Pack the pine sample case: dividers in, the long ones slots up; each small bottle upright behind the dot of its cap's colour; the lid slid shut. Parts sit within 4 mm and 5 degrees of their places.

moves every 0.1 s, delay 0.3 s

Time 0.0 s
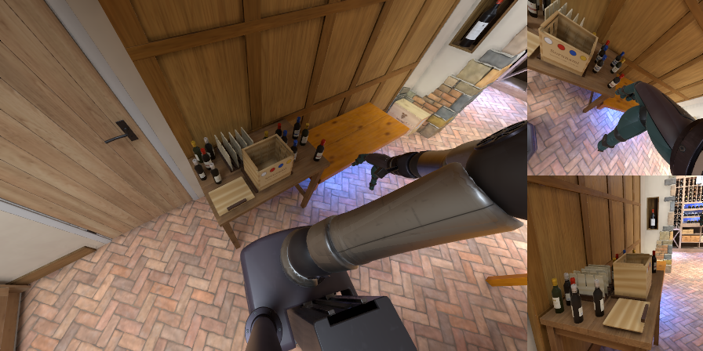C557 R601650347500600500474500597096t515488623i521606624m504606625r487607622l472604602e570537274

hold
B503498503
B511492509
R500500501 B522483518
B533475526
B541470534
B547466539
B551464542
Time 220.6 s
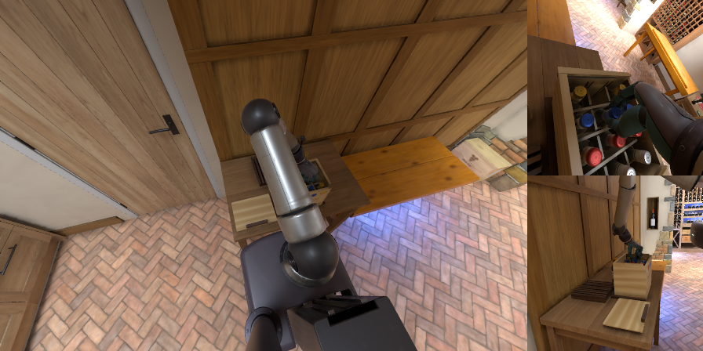C557 R560701376500600499589500455015t515532624i524562626m507562625r490543556l478542551e501578342

hold
R500501499t502521493i498488496m499489496
R500500500t501507498i499496499m499496499
Rt500499500i500501500m500501500
R500500499t500497500i500504500m501504500
Rt500497500i500504500m501504500
hold
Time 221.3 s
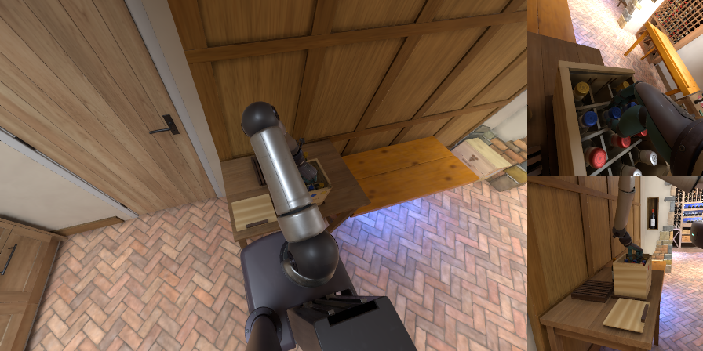C557 R559703376500600500589500455016t515531624i524562626m507562625r490543556l478542551e501581344

Rt500499500i500502500
Ri500501500m499501500r500499502l500498504
R501498499t500494500i500506500m499506500r500498506l500499503
R501489499t500489501i500511500m499511500r500498504l501498506
R500478499r500498506l501499504
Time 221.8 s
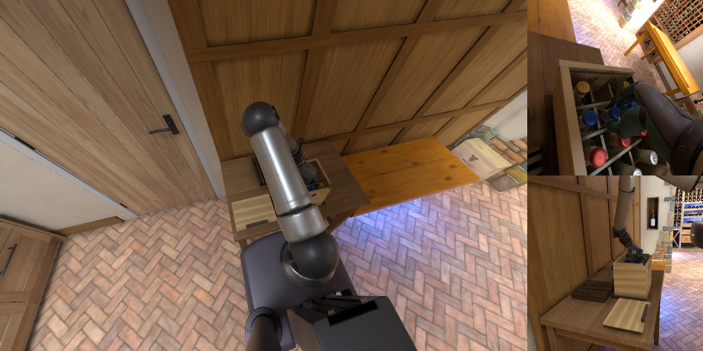C557 R559704376499600500589501455024t515527624i524567626m507566625r490543556l478542551e501581344

R500465499t500494500r500499505l501499504
R501456502
R503454517500497500500r500500502l500500502
R505456535500494500500r500500501
R507464551500490500500r500500501
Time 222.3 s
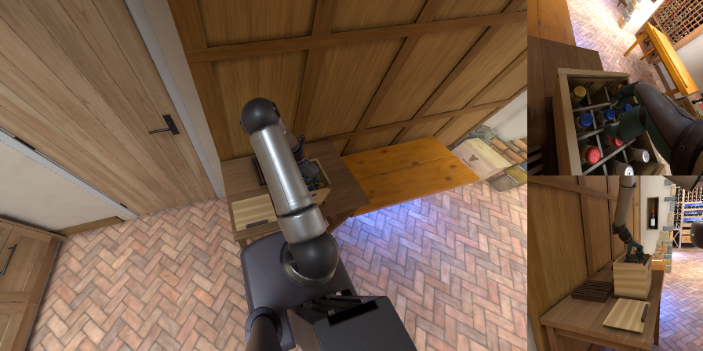C557 R559697376499600500589501455045t515517625i524577626m506577625r490540564l479539558e501577342

R508475560500488499500
R509494564500487499500
R509511566501486499500e519534525
R509527565501485500500
R509535561501485500500
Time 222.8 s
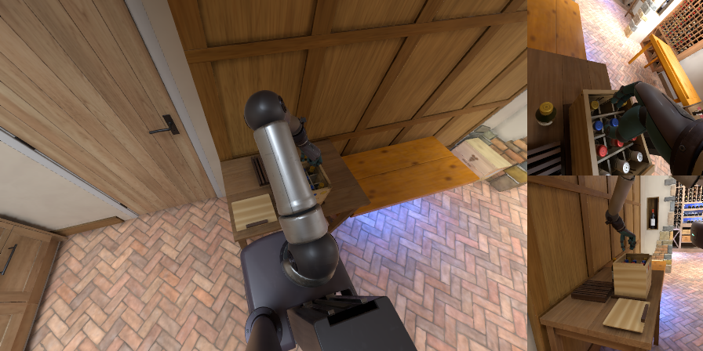C557 R561682392500600500594500465046t515517624i524578626m506577625r490540566l478539560e504571340

R507538550501488500500
R505536536501491500500
R502526521
hold
R501505503
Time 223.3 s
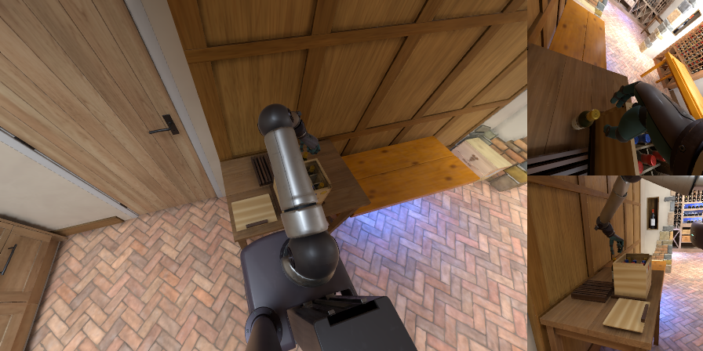C557 R564693416500600500598500482046t515517624i524578626m506577625r490540566l479539560e512587349

hold
hold
hold
R500510499t500506500i500493500m500494500
R499519499t500512500i500487500m500488500
R499524498i500487500m500488500
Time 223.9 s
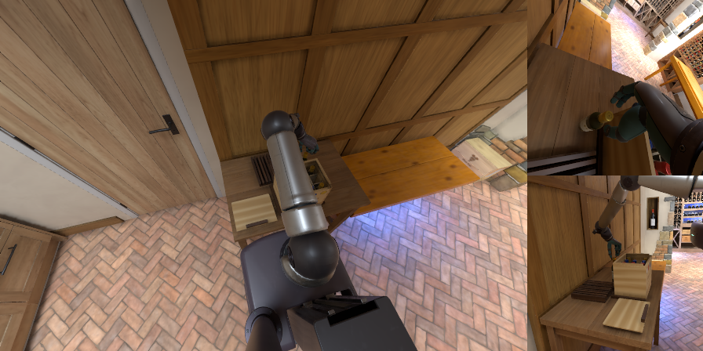C557 R565698420500600500599500486046t515517624i524578626m506577625r490540566l479539560e514594352

R499521499t500510500i499487500m500487500
R500513499t500509500i499493500m500494500
Rt500503500i500497499m500499499
Rt501509497i499494497m500496497r500500499l500500499
Rt502520492i498488495m500489495r500500497l501500497
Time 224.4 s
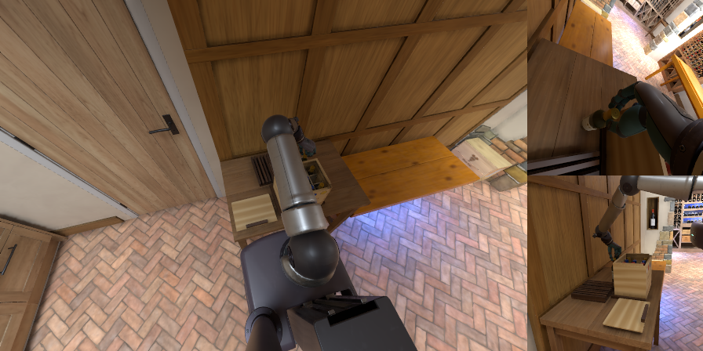C557 R565705420500600500599500485019t515529624i524562626m506563626r490540566l479539560e514599353

Rt504529488i497483494m499485494
Rr500500497l501501497
Rm499486494r500500497l501500497
hold
R500499499r500500497l500500498
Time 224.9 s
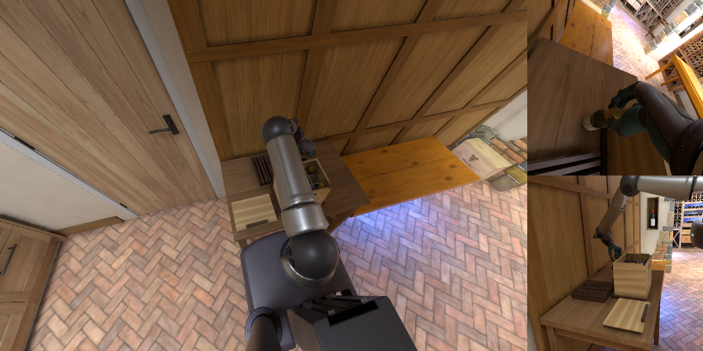C557 R565705420500600500599500485015t515531624i524561625m506561625r490540563l479539557e514600354

R500491499
R500481498r500501497l500500498
R501464496500502501500
R502449493500506501500l500501498
R503441490500513502500
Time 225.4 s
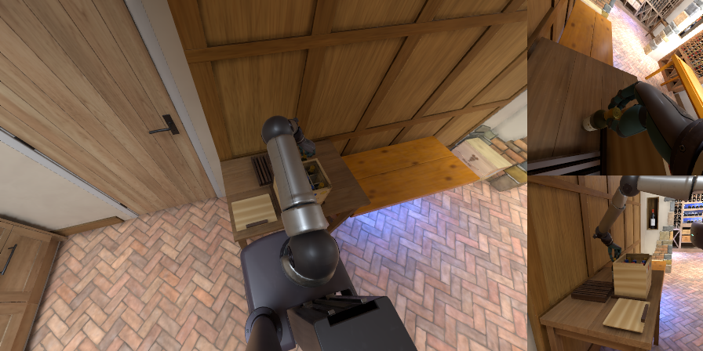C557 R564705420500600500599500485015t515531624i524561625m506561625r490540559l479540554e514600353

R503440489500519502500t503528488r499501499
R503443488500524503500
R503446488500525503500i497484494r500501499l500501499
R503448488500526504500
R503448488500526504500
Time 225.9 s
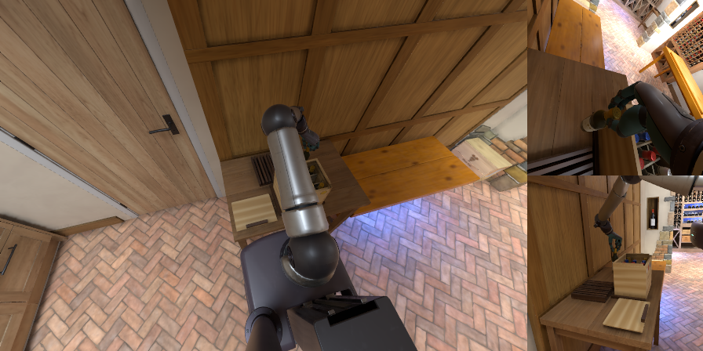C557 R565686417498600501596502472015t515531624i524561625m506561625r490541557l478541552e514588350

R503449488500526504500r500501499
R503449488500526503500
R503449488501526503500
R503449488501525503500
R504450485502525503500
